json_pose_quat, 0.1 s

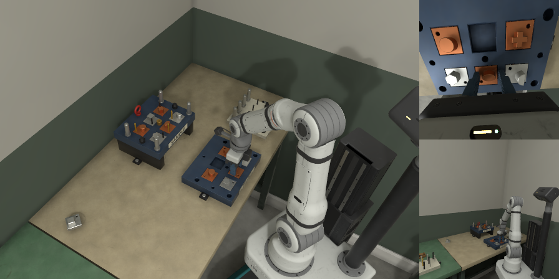R 15 -335 51, 0 0 -100, -92 -39 0, 39. Base. Camera 651 253 1142, -44 -51 -74, -79 61 4
{"arm": {"position": [0.015, -0.335, 0.051], "rotation": [0.001, 0.835, -0.550, 0.000], "gripper": 0.039}, "base": [0.000, 0.000, 0.000]}

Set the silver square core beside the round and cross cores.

{"arm": {"position": [0.015, -0.335, 0.055], "rotation": [0.002, 0.835, -0.550, -0.001]}}
